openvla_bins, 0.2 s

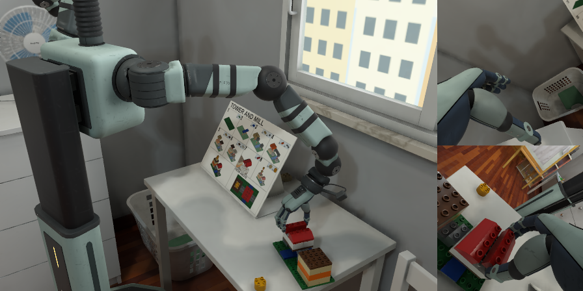R 215 227 1129, 2 90 44, -96 14 -24, 58, tips 12 3 105, 20 74 106, 5 74 105, -8 36 47. L -475 -345 1483, 1 90 43, -67 33 -67, 81, tips 13 10 103, 18 -89 104, 3 -90 105, -11 -90 102. Base. Camera 792, -1 -90 -43

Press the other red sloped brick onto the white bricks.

131 131 127 126 128 129 138 128 128 128 128 128 128 128 128 128 128 128 128 128 128 128 128 128 128 255 128 128 128 128 128 128 128 128 128 128 128 128 128 128 128
